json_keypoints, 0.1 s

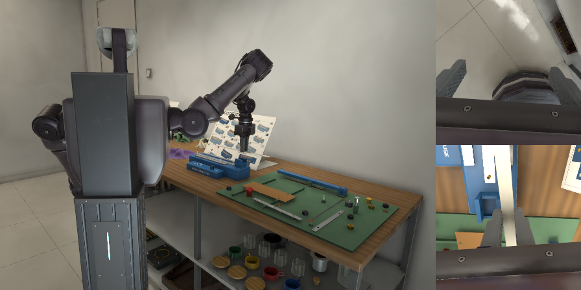R 437 -458 898, 1 1 -100, 73 -68 0, 15. L 554 186 649, 0 0 -100, 0 -100 0, 110. Base. Camera -885 -244 1237, 97 -7 -23, -6 -100 2
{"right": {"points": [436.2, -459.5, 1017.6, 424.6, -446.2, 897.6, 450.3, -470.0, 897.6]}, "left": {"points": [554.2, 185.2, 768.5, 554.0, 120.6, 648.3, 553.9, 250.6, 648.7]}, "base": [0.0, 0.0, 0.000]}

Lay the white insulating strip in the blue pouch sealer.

{"right": {"points": [466.8, -419.9, 1016.4, 457.4, -408.0, 896.5, 478.7, -428.6, 896.4]}, "left": {"points": [554.2, 185.3, 768.5, 554.1, 120.4, 648.5, 554.0, 250.4, 648.6]}, "base": [0.1, -0.1, 0.000]}
